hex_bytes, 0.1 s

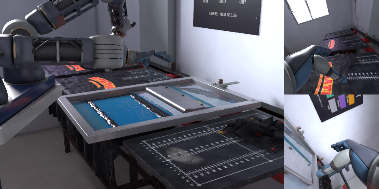R 67 312 1353, 70 71 -7, 70 -67 25, 81, tips 12 -10 103, 18 85 105, 3 89 105, -10 90 102. L -129 289 1776, 26 79 56, 78 17 -60, 81, tips 12 11 103, 18 -89 104, 3 -90 106, -11 -90 102. Camera 1379, -1 30 95, 100 3 0

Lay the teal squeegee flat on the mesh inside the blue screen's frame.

done
